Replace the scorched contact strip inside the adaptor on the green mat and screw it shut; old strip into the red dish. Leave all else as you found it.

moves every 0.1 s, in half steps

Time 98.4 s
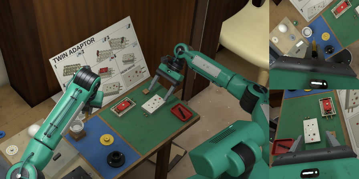C548 R536865570449568447428499569076e627825530 L465826512493598519599509490013e427802425

R530496507486500512500
R512498501
R502498497
hold
R501498498
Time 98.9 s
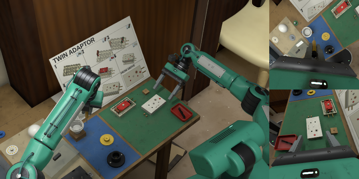C548 R539865571446562443428500569076e628827529 L465826511493598519599509490013e427802425

R496502495
R491510486
R485516479500498500500
R484518478
R482518480
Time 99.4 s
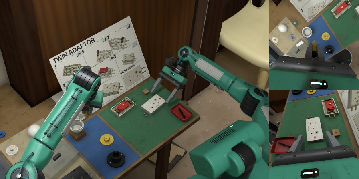C548 R536868568446562443427500568076e628829529 L465826512493598519599509490013e427802425

R486516482
R491510486
hold
hold
R501496498500500500460
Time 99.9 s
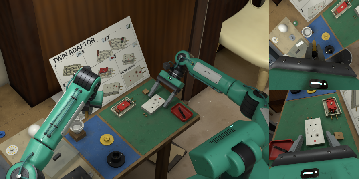C548 R534871565446562443427500568076e627830528 L465826512493598519599509490013e427802425

R501498498500500500460
R501498498500500500460
R501498498500500500490
R501498498500500500490
R501498498500500500490
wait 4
R502488497
